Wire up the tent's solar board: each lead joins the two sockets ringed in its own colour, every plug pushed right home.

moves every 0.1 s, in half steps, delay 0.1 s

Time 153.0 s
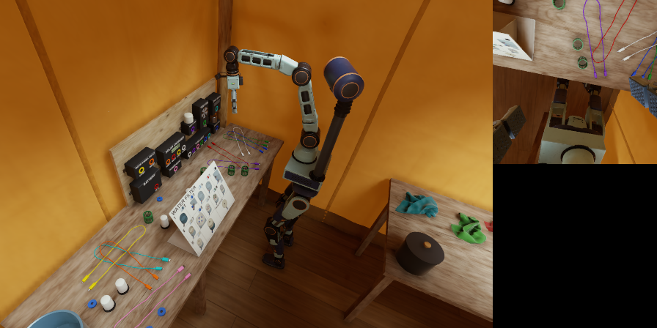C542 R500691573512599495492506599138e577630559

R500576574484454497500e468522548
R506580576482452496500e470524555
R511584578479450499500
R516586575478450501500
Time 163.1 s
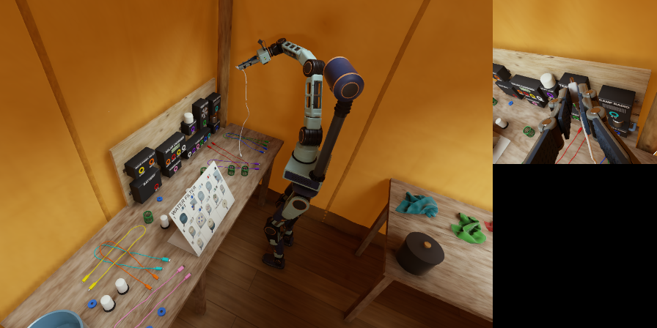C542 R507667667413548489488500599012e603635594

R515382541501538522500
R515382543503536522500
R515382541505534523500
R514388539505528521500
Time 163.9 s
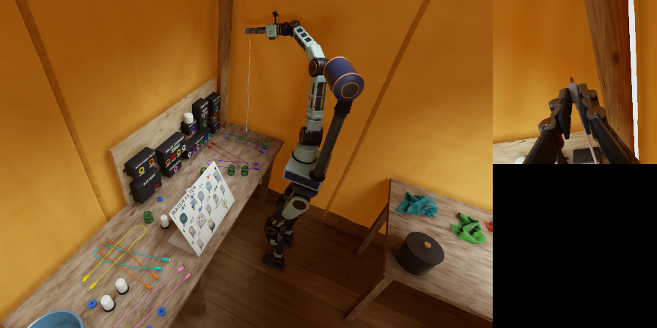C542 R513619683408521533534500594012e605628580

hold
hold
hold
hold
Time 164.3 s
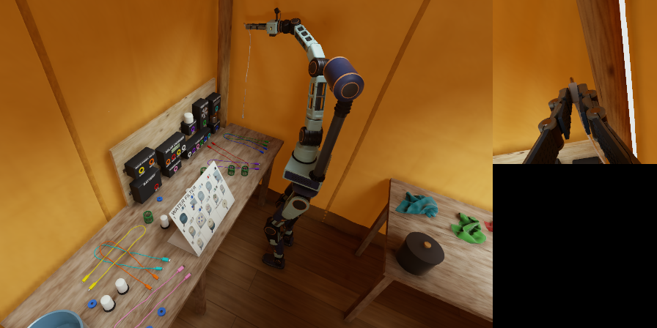C542 R513615684408517536536500593012e605628580

hold
hold
hold
hold
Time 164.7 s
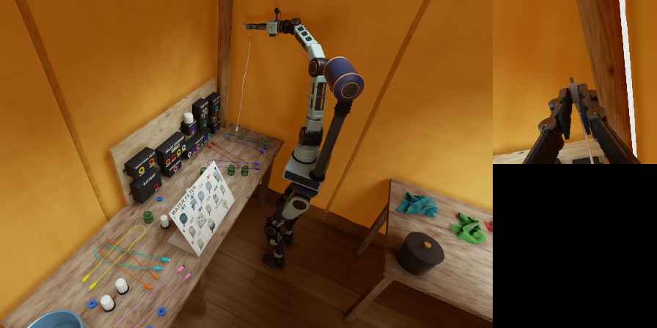C542 R513615684408517536536500593012e605628580

hold
hold
hold
hold
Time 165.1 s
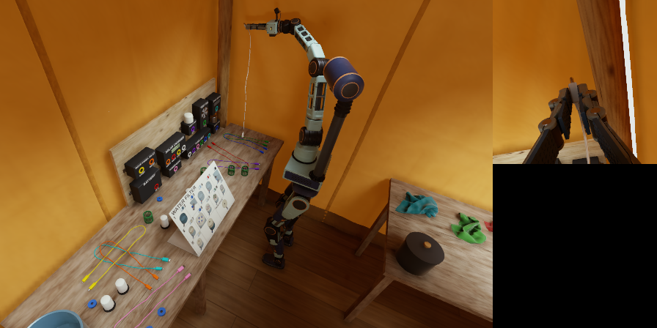C542 R513615684408518536536500593012e605628580

hold
hold
hold
hold
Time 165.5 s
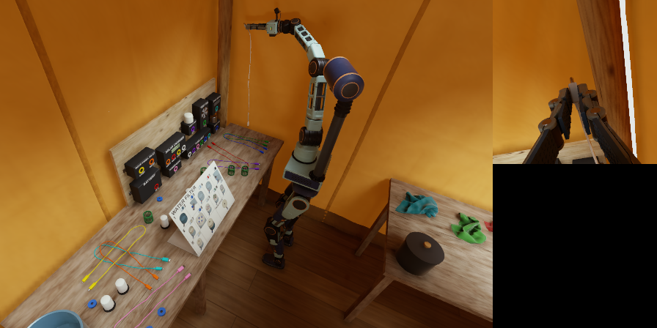C542 R513615684408518536536500593012e605628580

hold
B500501500
B500505500
B500511500
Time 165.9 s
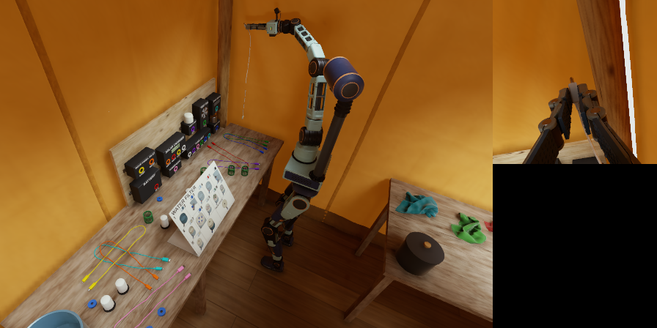C542 R513615684408518536536500593012e605628580

B500518500
B500524500
B500528500
B500531500
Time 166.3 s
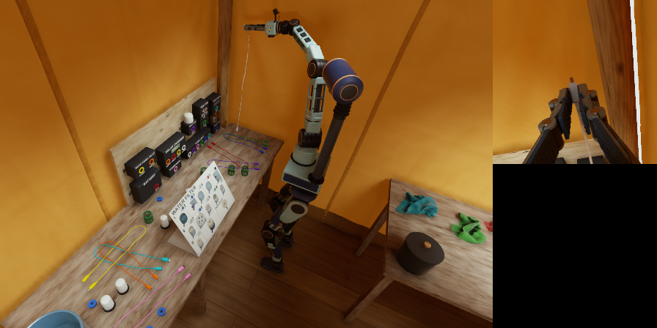C542 R511615678408517535536500593012e602628574

B500534500
B499535500
R500500500 B499534500
B500531500
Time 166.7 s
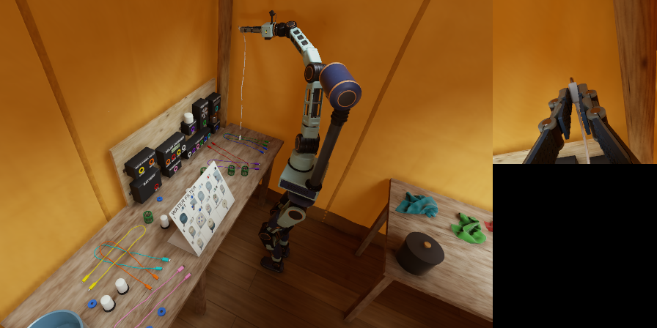C542 R504615665408518536536500593012e596628561

B500527500
B500523500
B500517500
B500511500
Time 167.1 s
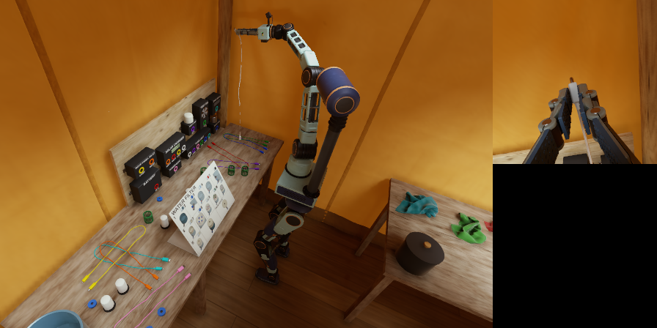C542 R499615653408518536536500593012e591628549

hold
hold
hold
hold
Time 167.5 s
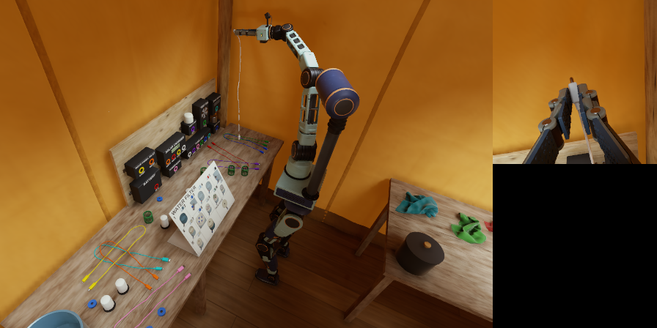C542 R498615651408518536536500593012e590628547

hold
hold
hold
hold
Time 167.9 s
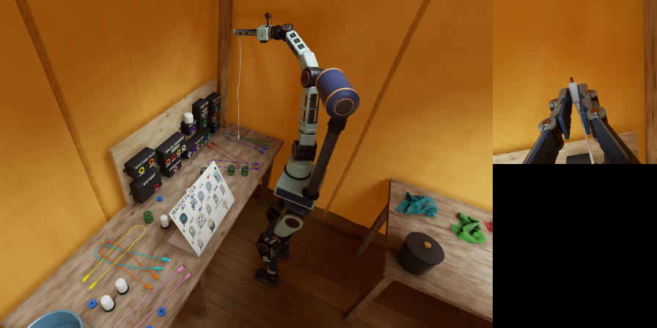C542 R498615651408518536536500593012e590628547

R506526496499500496500
R511554491497500490500
R517582489494500487500
R522600486493500483500
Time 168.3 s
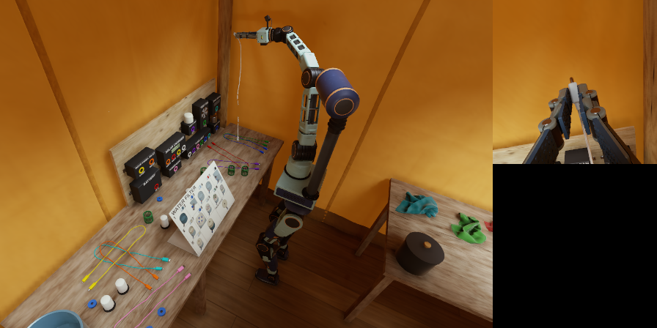C542 R500621650409521536536499593012e591628545

R523612483492500480500
R525616481490500480500
R525616483490502480500
R525618483493502478500
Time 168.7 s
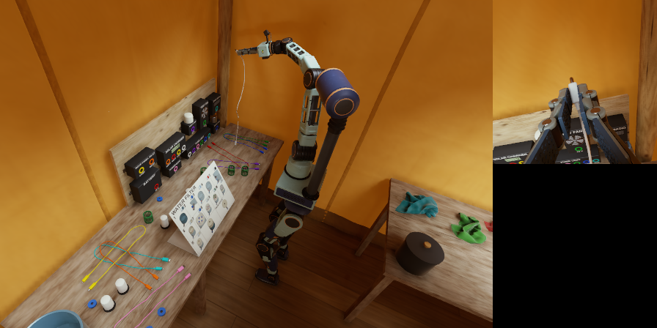C542 R504644647412534535537500593012e592626539

R524620481493500478500
R524618481490500480500
R522618480490500480500
R514616477492500480500
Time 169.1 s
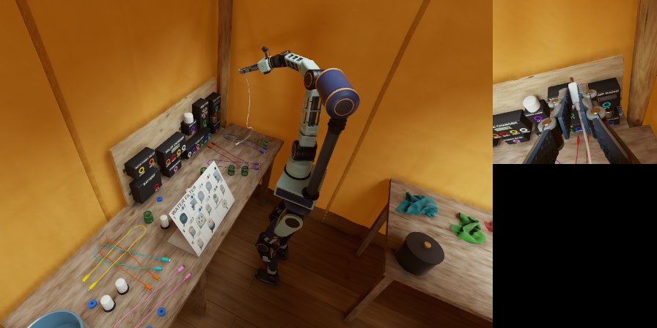C542 R510670643419548533538500593012e592625537

R505616472492502480500
R496616469492502480500
R485612463492502480500
R475612457492502480500
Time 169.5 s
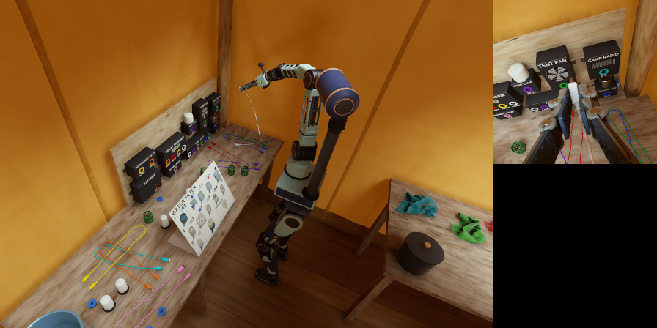C542 R511696638427561531538500592012e591626538

R463606453492502480500
R455600453491500482500
R450598449493500485500
R446594449494502485500
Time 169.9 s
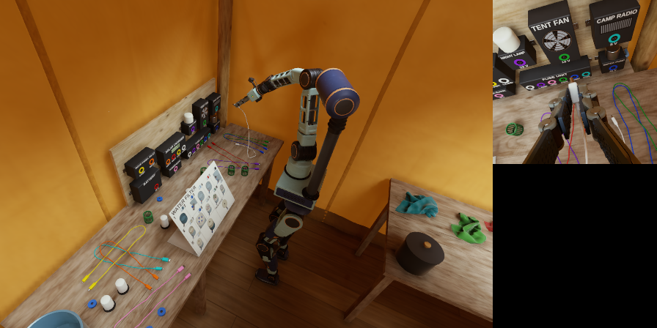C542 R504719628436572527539500592012e587627542

R444592447494502485500
R444592447493502485500
R444592449495502490500
R442590448498500493500
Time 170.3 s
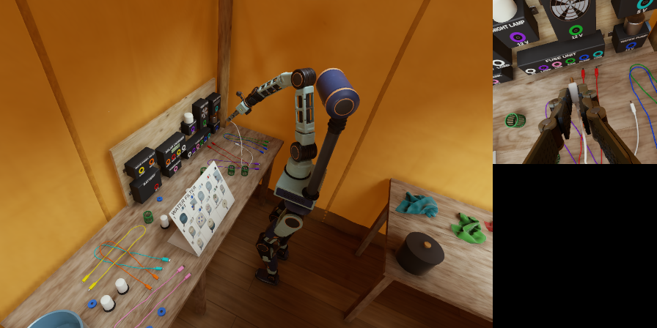C542 R492740616445580524540500592012e577630548

R444590447499500497500
R442592446498502499500
R442592448
R444590449
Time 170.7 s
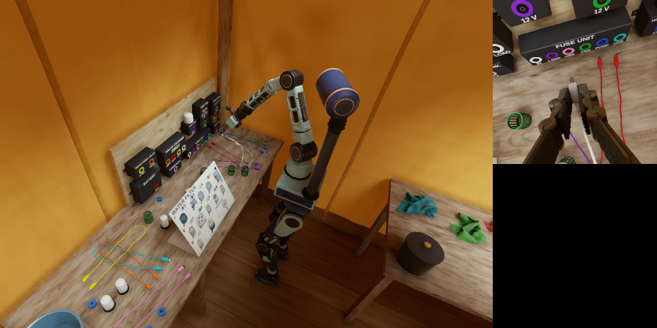C542 R480760605448582524541500591012e566638557

R444590447
R442590448
R439592451
R437588457
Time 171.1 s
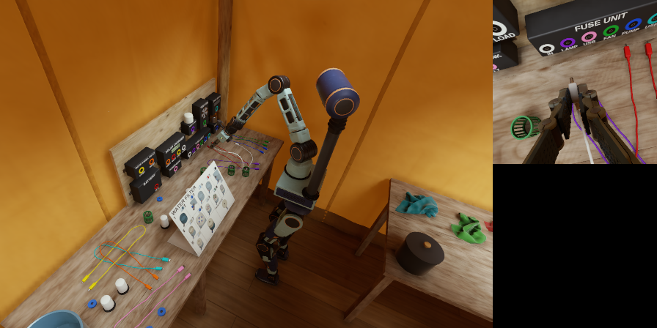C542 R467780593448582524541500591012e553651568

R431578474
R428562494
R438540508
R452520515
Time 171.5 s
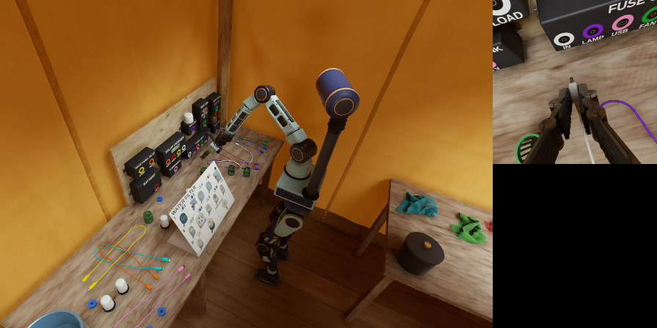C542 R452798587448582524542500591012e538667570

R474506514
hold
hold
hold
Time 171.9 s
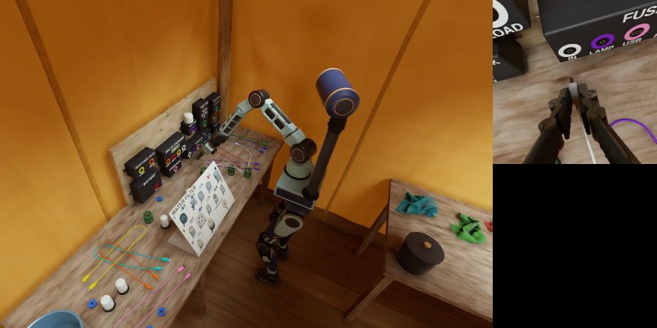C542 R446801590448582523541500591012e532671568

hold
hold
hold
hold
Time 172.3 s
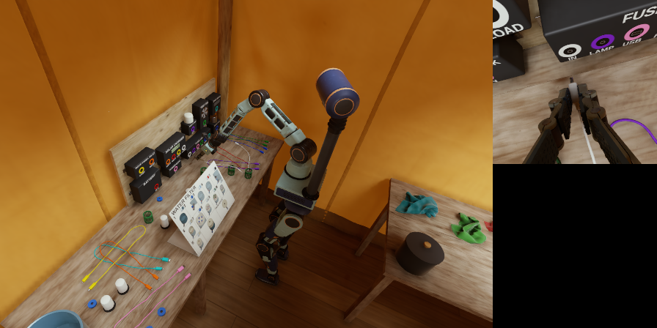C542 R446800590448582523541500591012e533671568

hold
hold
hold
hold
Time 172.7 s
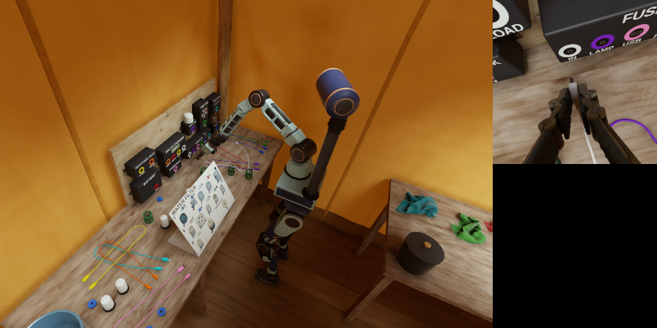C542 R446800590448582523541500591012e533671568

hold
R489500509500502500500
R476502519
R471502522
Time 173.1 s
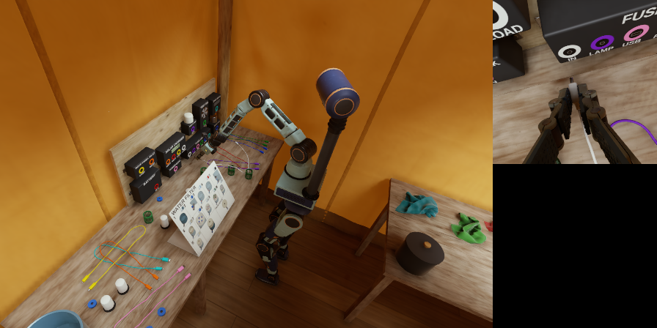C542 R445800590448582524542500591012e532672567

R471500522502502501500
R477500517
R482500511
R487500508
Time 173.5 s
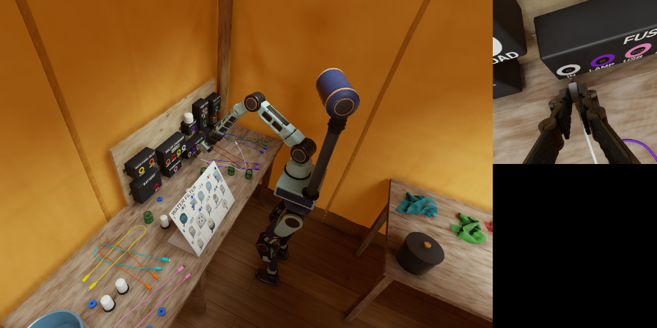C542 R439801595448582524543500590012e526674562

R487500506
R487500506
R487500506
R484500509
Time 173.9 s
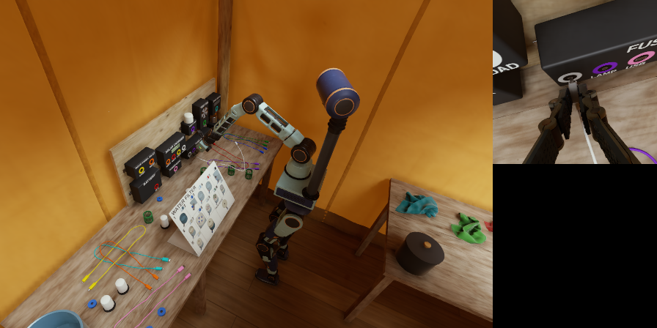C542 R436801596448582524543500590012e524675559

R482500511
R483502511502500501500
R481502512
hold
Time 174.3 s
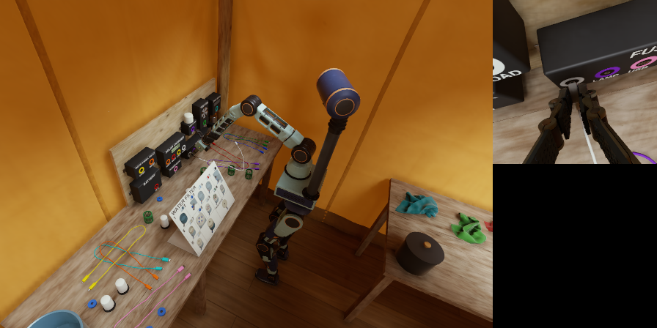C542 R434800596449582524542500591012e521676555

hold
R494500506
R499500502501500503523
R502498501
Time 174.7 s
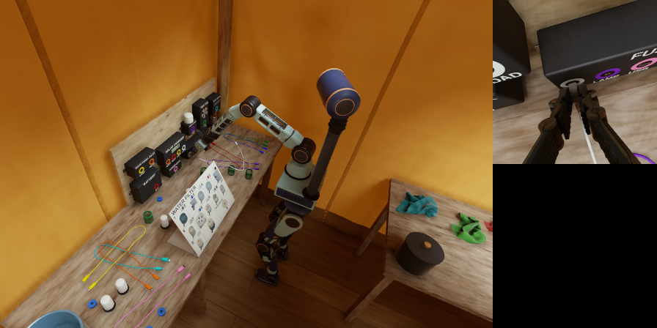C542 R434800596449583524542500591012e521676555

hold
hold
R502498501
R513482498
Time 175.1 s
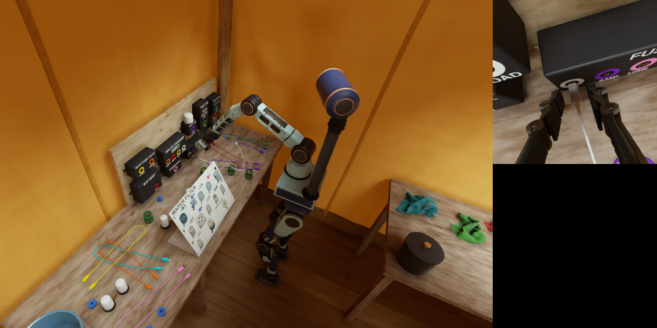C542 R434800596448582524542500591035e522676557

R532466494500502500500
R568462487500504500500
R597468483500508500500
R613474499500516500500e586450557
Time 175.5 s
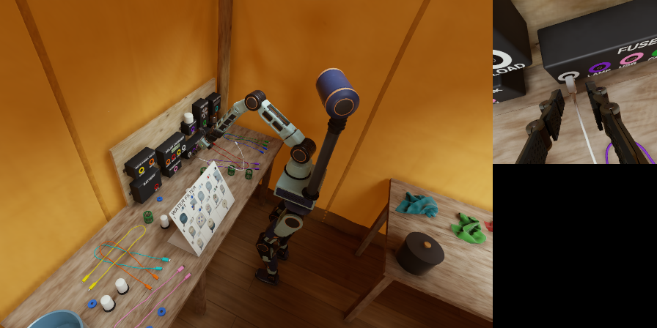C542 R442795595449582525544500590035e530668561

R613482516498522499500e574460543
R608492542499528497500e559470527
R600496566499534497500e545480518
R589500586499538497500e533486514
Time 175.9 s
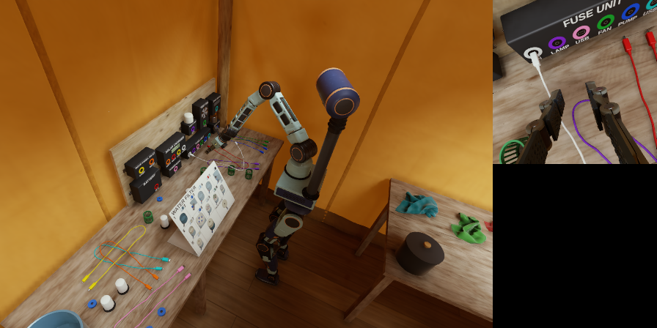C542 R466790599453582533557500582035e546659571

R582500594499538497500
R576500598499540497500
R574500598498540499500
R573502595498538499500e506502508
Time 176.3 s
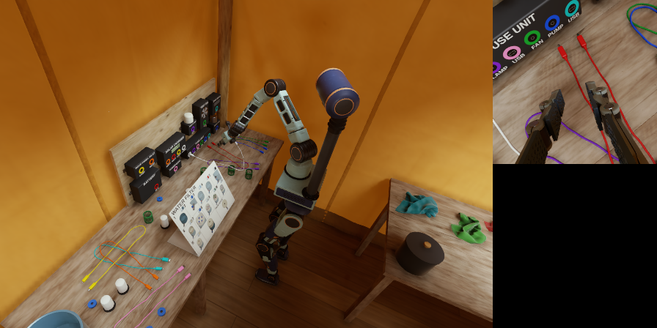C542 R484790619465583544578500562035e552657573

R577504596499536497500e505508510
R575510596501534498500
R570522592501530498500
R555544574500524500500
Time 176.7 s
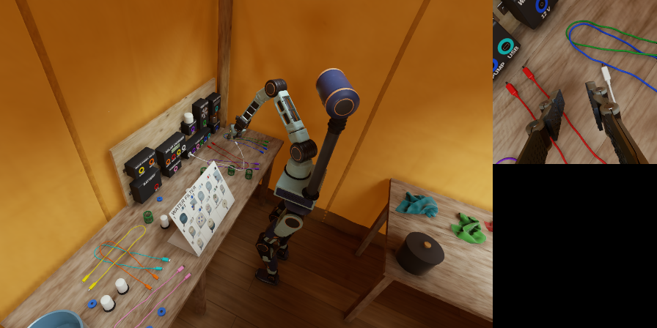C542 R500791640479584551592500539035e553659576

R538564549500518500500
R522566527
R506554508
R500528500
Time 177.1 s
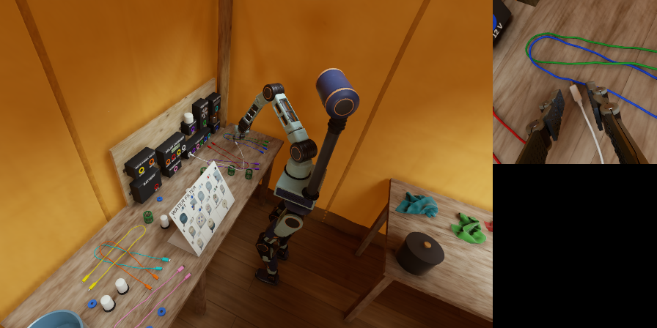C542 R509803652486584552597500526035e552669584

hold
R499500497500500500500
hold
hold
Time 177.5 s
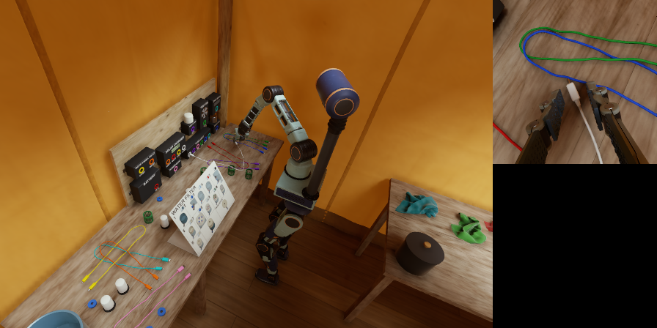C542 R509806652486584553597500526035e552672586

R498500499500500500486
R497502501500494500500
R497506503500488500500
R498508506500486500500
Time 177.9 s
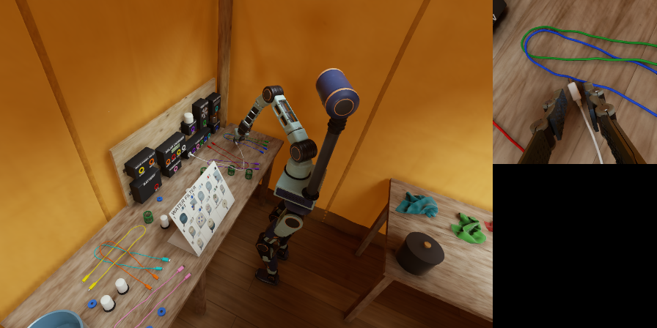C542 R509807652485584552596500529022e552672586

R498508506500486500500
R496508505500486500500
R499508504499486502500
R499508502
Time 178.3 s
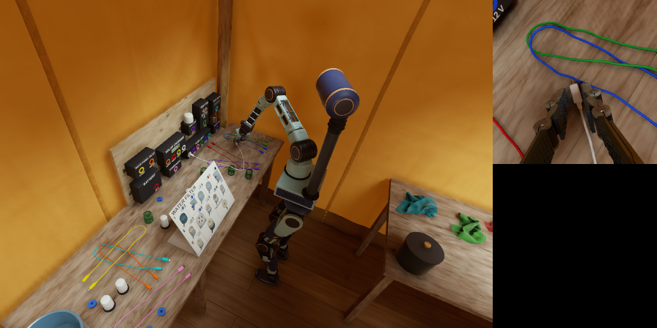C542 R508809653479584551592500539021e556674589

R499510502500496500500
R497510501
R500512500
R500512500
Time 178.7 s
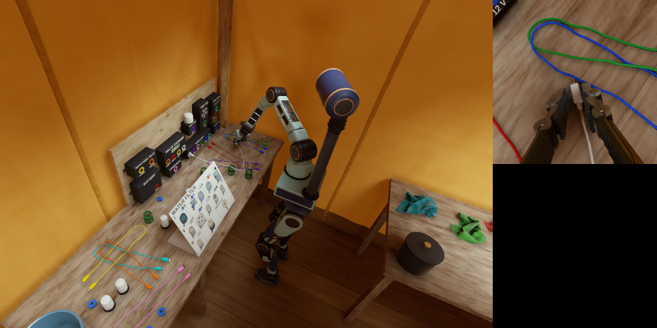C542 R508811653477584550591500542021e558676591

R500512500
R500510500
R502510501
R500500500
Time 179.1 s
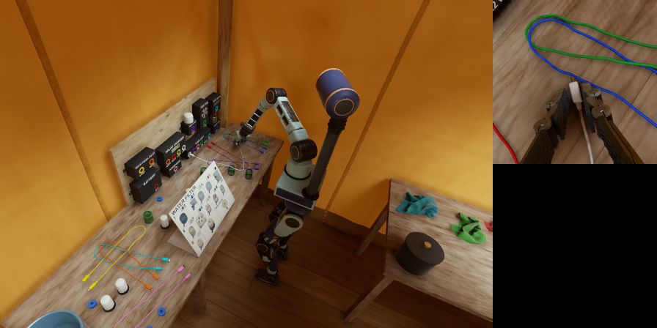C542 R508813653477584550591500542021e558678592

hold
hold
R500500500
hold
hold
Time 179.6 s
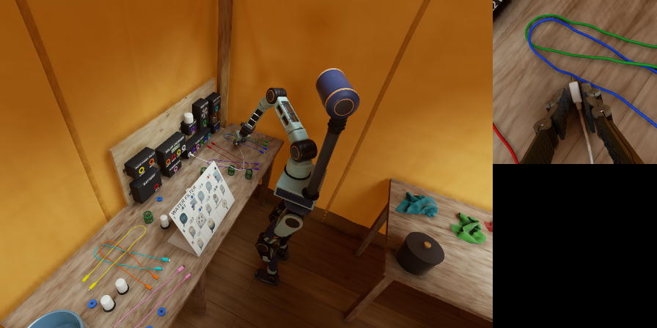C542 R508813653477584550591500542021e558678592

R500500500500500500479
hold
hold
hold
hold
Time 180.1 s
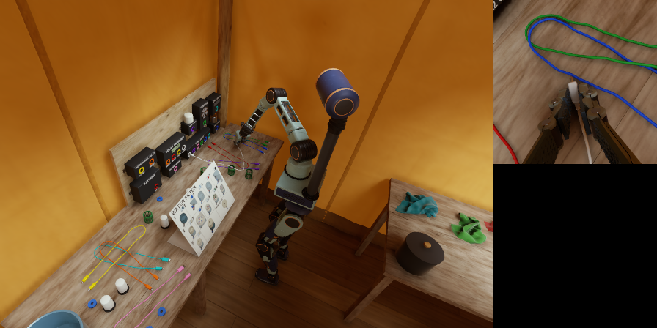C542 R508813653477584550591500542012e558678592

hold
hold
hold
R500478500
R501452498
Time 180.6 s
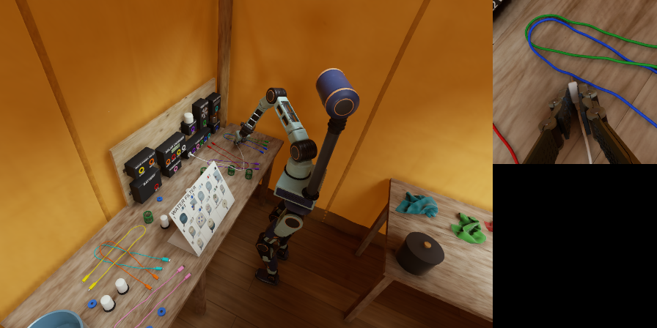C542 R508812653477584550591500542012e558678592

R503426492500498500500
R500408481498496499500
R501398466498492499500
R501392454500490500500
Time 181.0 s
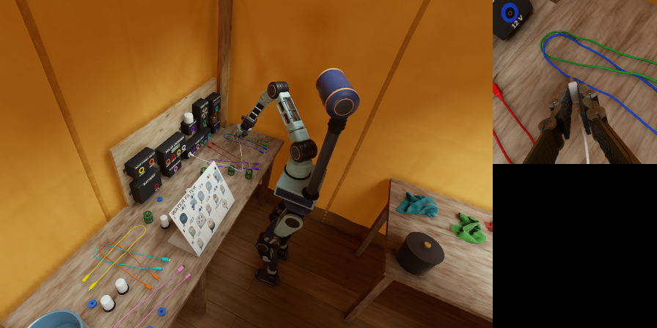C542 R508795650476584549590500544012e558665584

R503394448500486500500
R501394448500484500500
R493398447499484497500
R483398445499484497500
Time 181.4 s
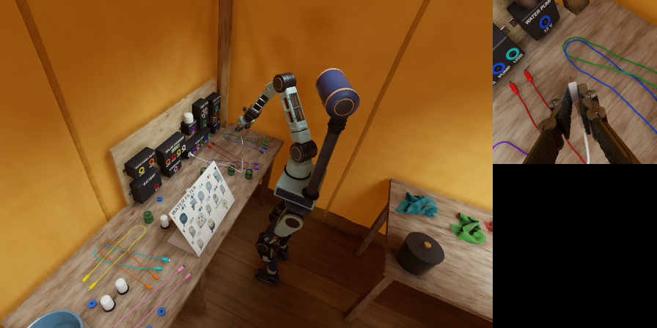C542 R509772639470583547585500553012e561646567

R466400446500482500500
R456406449500482500500
R440414452501482498500e482480411
R424420450499480497500e481488426
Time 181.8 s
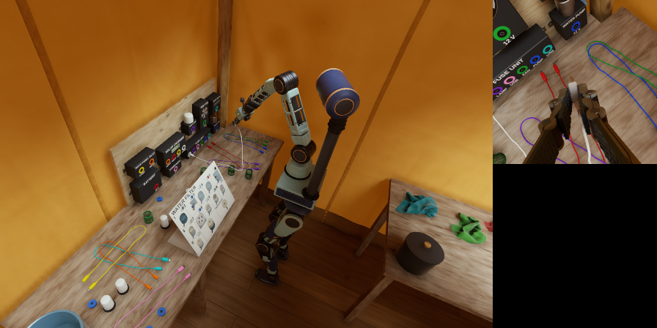C542 R501750628464584542577501564012e558635543

R411432450499480497500
R408446449499480497500
R406472440500480500500
R408496430500480500500
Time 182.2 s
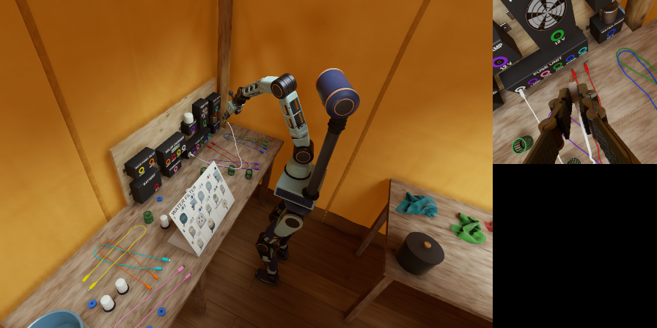C542 R483737616460585535566500575012e554634530

R420528424501480503500
R432552421502480505500
R446570422501482504500
R456580426499484502500
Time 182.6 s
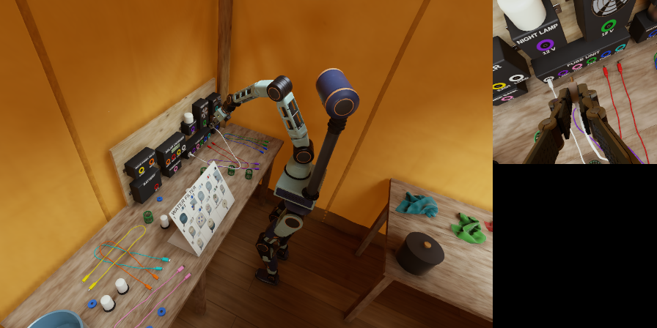C542 R466744599454584530555500584012e550636528

R460584427499484502500
R462582427499486502500
R457578424499488502500
R450572425500490500500
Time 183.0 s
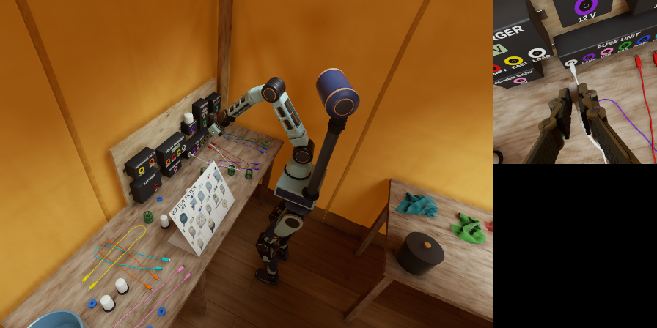C542 R457762583451583525546500589012e544640533

R434556452500494500500
R424540482
R432528506
R451518515
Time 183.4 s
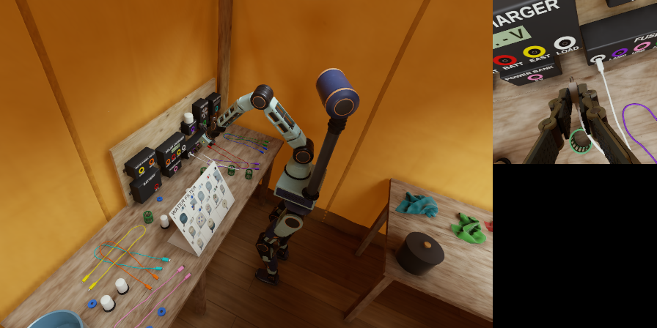C542 R443774575450583523542500591012e532650531

R475506512
hold
hold
hold
